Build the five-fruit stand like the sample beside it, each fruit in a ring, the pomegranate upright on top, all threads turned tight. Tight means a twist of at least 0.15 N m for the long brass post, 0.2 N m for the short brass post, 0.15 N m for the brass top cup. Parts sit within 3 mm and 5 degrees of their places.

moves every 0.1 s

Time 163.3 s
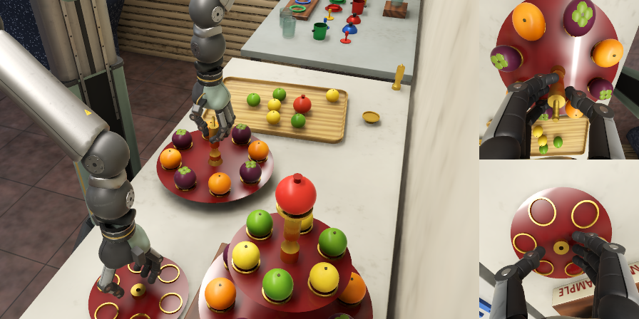C539 R444681381500600500566500575043t500468645i523529646m500529646r477529646e392562413 L479659477500600500407500538024t500518645i523490645m500476648r477490644e513535520

L500500501500489501500t500501500m500499500
L500499501500476501500t500504500i500496500m500497500r500496500
L500499502500462500500t500507500i500490501m500494499r500491501
L501499501500450500500i500489501m500496499r500490501
L500499500500446500500t500505500i500491501m500499499r500491501
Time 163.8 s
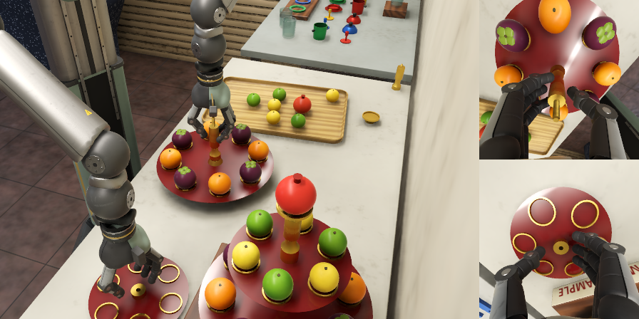C539 R444681381500600500566500575043t500468645i523529646m500529646r477529646e392562413 L479659476500600500400500496032t500522645i523483645m500473647r477483645e515540523

L500499500500444500500i500495501m500502500r500495501
L500500501500445500500i500497501m500503500r500497501
L501500501500445500500m500503500
L501499501500445500500
L501499501500444500500
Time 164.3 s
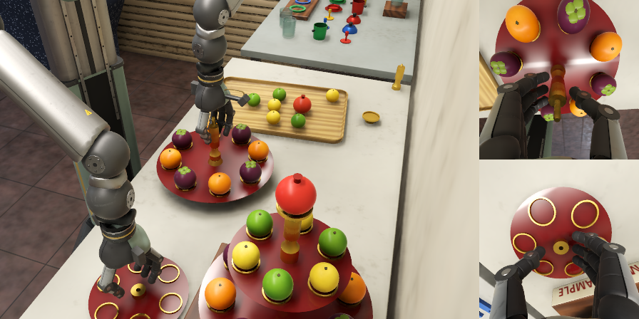C539 R444681381500600500566500575043t500468645i523529646m500529646r477529646e392562413 L479659476500600500463500407033t500526645i523476646m500475647r477476646e518550527

L501499501501444500500e501513504
L500499501501445500500
L500499501500445500500
L501500502500445500500
L501500502500445500500e501509504
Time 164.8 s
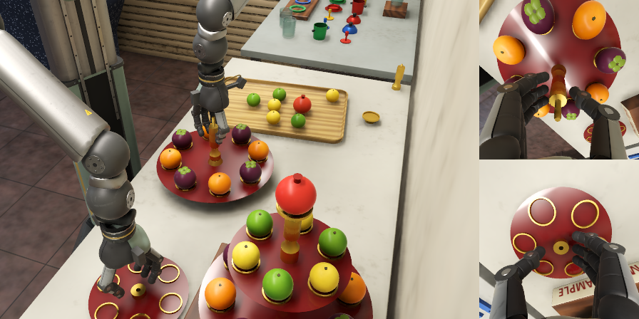C539 R444681381500600500566500575043t500468645i523529646m500529646r477529646e392562413 L480659476500600500561500421033t500526645i523476646m500475647r477476646e519557530

L500499502500445500500e500500500
L500499502500445500500e499499498
L500499502500445500500e500498499
L499500502500445500500
L499499502500444500500e500500500
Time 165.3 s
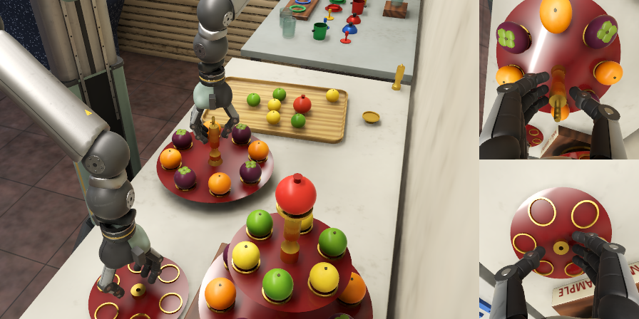C539 R444681381500600500566500575043t500468645i523529646m500529646r477529646e392562413 L480659476500600500600500503033t500526645i523476646m500475647r477476646e520558531

L500499503500445500500e500499500
L500499502500445500500e499498498
L499500502500445501500e500500500
L499499501500445500500e500497499
L499499502500444500500e500500500
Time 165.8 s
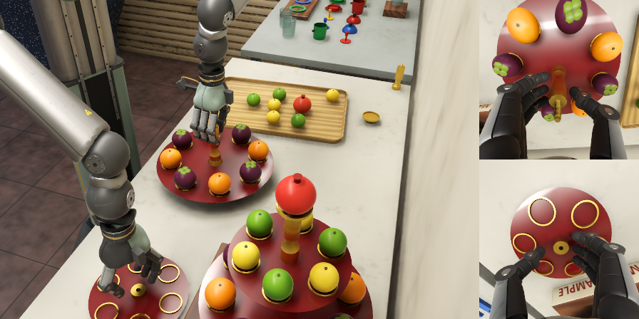C539 R444681381500600500566500575043t500468645i523529646m500529646r477529646e392562413 L480659477500600500539500592033t500526645i523476646m500475647r477476646e520557530

L499499502500444500500e500503501
L499499502500445501500e500500500
L499499501500446500500t500499500i500501500m500502500r500501500
L499499501500456500500t500495500i500505500m500505500r500505500
L499500501500468500500t500492500i500508500m500509500r500508500e500506502
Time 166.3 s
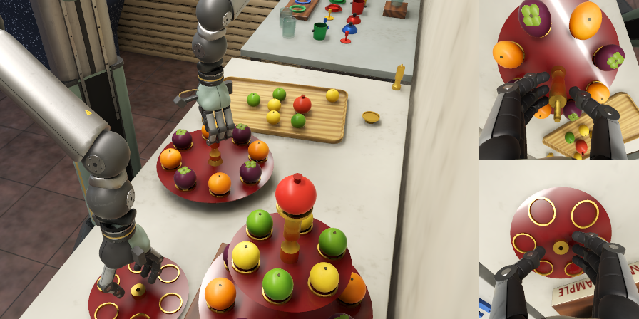C539 R444681381500600500566500575043t500468645i523529646m500529646r477529646e392562413 L479659477500600500452500588032t500526645i523476646m500476647r477476646e519559531

L500499501500483500500i500505500m500505500r500504500
L500499502500495500500t500496500i500505500m500500499r500505500
Lt500499500i500501500m500502499r500500501
Lt500495498i500502499m500506498r500503499
Lt500490496i500504498m500510498r500505498
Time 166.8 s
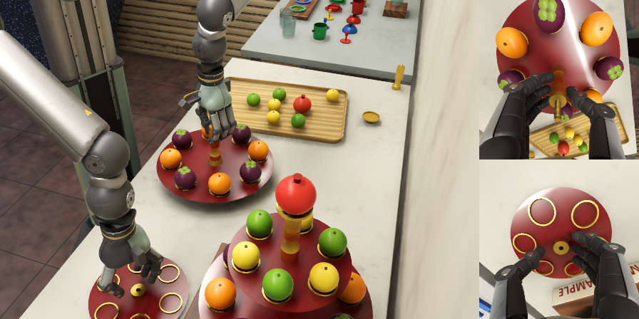C539 R444681381500600500566500575043t500468645i523529646m500529646r477529646e392562413 L479659477500600500434500575023t500519645i523484646m500479647r477483646e520559531

Lt500486494i500506497m500511497r500507497
L500500501500502500500t500488495i500505498
L500499502500512500500t500488495i500504499m500512497
L501499502500524500500
L501499502500538500500
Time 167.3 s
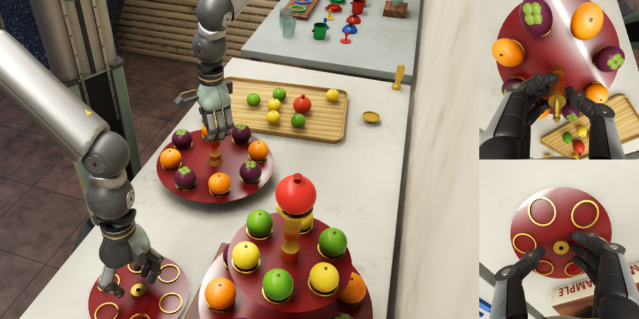C539 R444681381500600500566500575043t500468645i523529646m500529646r477529646e392562413 L479659477500600500455500589021t500517644i523490644m500479647r477489644e520559531

L501499502500549500500t500489496m500513496r500501500e500487496
L501499502500555500500
L501499501500556500500e498484493
L500500501500555500500
L500499501500555500500
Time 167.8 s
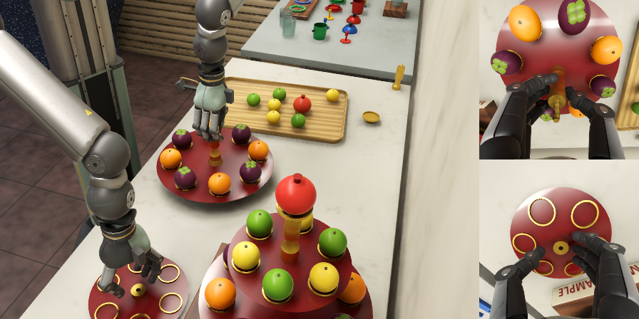C539 R444681381500600500566500575043t500468645i523529646m500529646r477529646e392562413 L480659477500600500553500585021t500517644i523490644m500479647r477490644e519551528

L500499501500555500500e497486494
L500500501500555500500
L499500501500555500500e494484491
L499499502500556500500
L499500502500556500500
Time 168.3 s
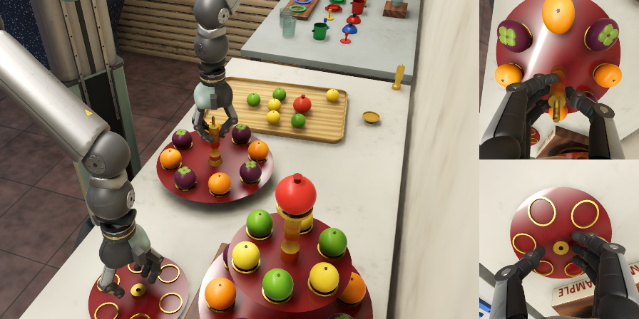C539 R444681381500600500566500575043t500468645i523529646m500529646r477529646e392562413 L481659477500600500600500497021t500517644i523490644m500479647r477490644e517543524

L499500502500555500500
L499499502500555500500e496494495
L499500502500556500500
L499500502500555500500e499499498
L499500503499555500500e501504501
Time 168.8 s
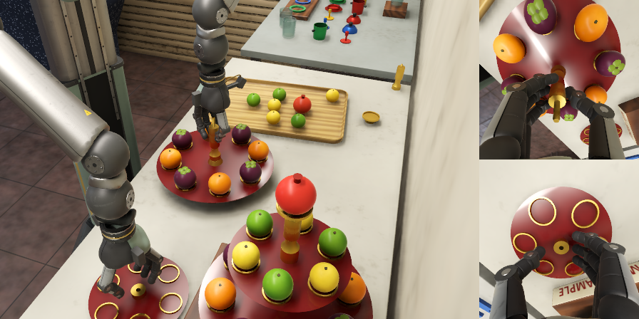C539 R444681381501600500566500575043t500468645i523529646m500529646r477529646e392562413 L480659476500600500549501413021t500517644i523490644m500479647r477490644e515539522

L499500503499555500500e500502500
L499500503500556500500e500501499
L499500503500555499500e499499498
L499500503499556499500e500504500
L499500503499555500500e501503501
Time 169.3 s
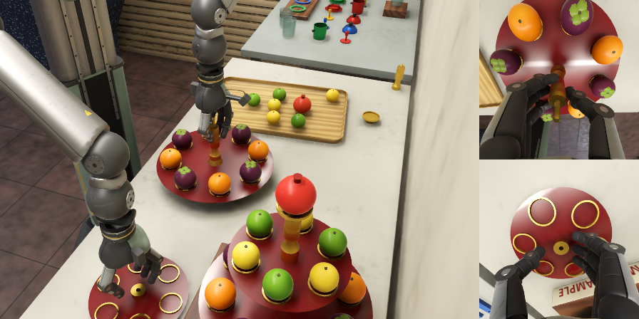C539 R443681381500600500566500575043t500468645i523529646m500529646r477529646e392562413 L480660476500600500449500414021t500517644i523490644m500479647r477490644e515539522

L500500503500555500500e499502499
L500500503500556500500e497499497
L500500503500555500500e499501499
L500500503499555500500
L500500503499554500500t500491497m500510497
